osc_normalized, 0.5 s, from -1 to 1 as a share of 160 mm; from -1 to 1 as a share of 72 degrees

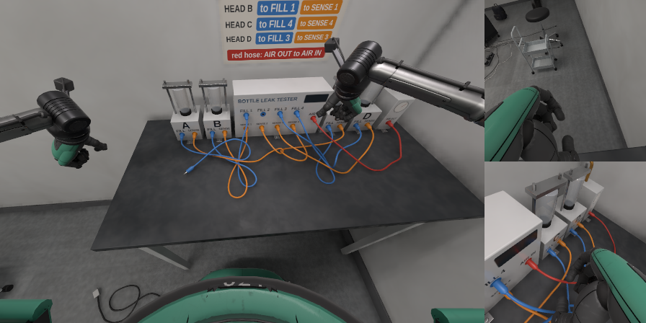R 569 -274 1020, 24 26 -94, 37 -92 -16, 13, tips 17 27 106, 17 67 107, 7 43 74, -10 41 66, -21 39 60. L 451 457 968, 40 1 -91, 33 -93 14, 13, tips 17 -27 106, 17 -67 108, 6 -43 74, -10 -41 66, -21 -39 60. Base. Head 0 47. Camera 109 -1 1352, 63 0 -78, 0 -100 0

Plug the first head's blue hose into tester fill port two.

[-0.154, 0.823, -0.046, -0.026, -0.043, 0.453, 0.73, 0.000, 0.000, 0.000, 0.000, 0.000, 0.000, 0.000, 0.000, 0.000, 0.000, 0.000, 0.000, 0.000, 0.000, 0.000, 0.000, 0.000, 0.000, 0.000, 0.000, 0.000, 0.73, 0.000, 0.000, 0.000, 0.000, 0.000, 0.000, 0.000, 0.000, 0.000, 0.000, 0.000, 0.000, 0.000, 0.000, 0.000, 0.000, 0.000, 0.000, 0.000, 0.000]
